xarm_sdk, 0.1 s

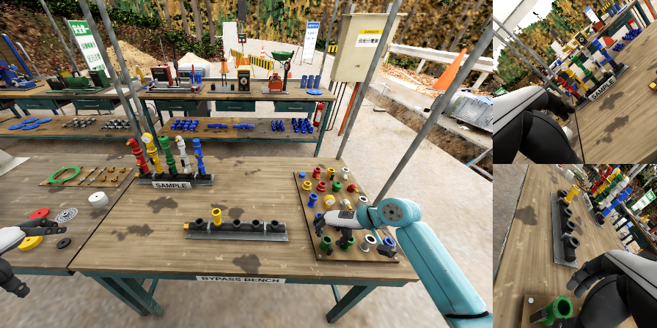R 415 -323 69, 0 0 -100, 71 71 0, 42, tips 16 18 124, 24 75 126, 7 75 125. L 373 389 229, 26 -2 -97, -96 10 -26, 96, tips 15 12 123, 21 -106 124, 4 -106 125. Base. Head -8 38. Camera 134 -12 619, 78 -11 -61, -14 -99 0
right.set_servo_cartesian([414.6, -323.5, 69.4, -180.0, -0.3, 134.9])
right.set_gripper_position(374)
right.move_thumb(15.5, 17.8, 124.5)
right.move_index(23.9, 74.9, 125.6)
right.move_middle(6.8, 75.2, 125.2)
left.set_servo_cartesian([372.9, 389.3, 229.2, -165.0, 0.2, -95.9])
left.set_gripper_position(850)
left.move_thumb(15.2, 12.0, 123.1)
left.move_index(21.2, -105.7, 124.2)
left.move_middle(4.1, -106.2, 125.3)
base.move(0.0, 0.0, 0.0)
head.move(-8.0, 37.9)

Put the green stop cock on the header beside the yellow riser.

right.set_servo_cartesian([415.6, -323.6, 51.4, -180.0, -0.2, 134.8])
right.set_gripper_position(336)
right.move_thumb(15.5, 20.8, 124.5)
right.move_index(23.9, 70.9, 125.6)
right.move_middle(6.8, 72.2, 125.2)
base.move(0.0, -0.1, 0.0)
head.move(-7.9, 37.8)
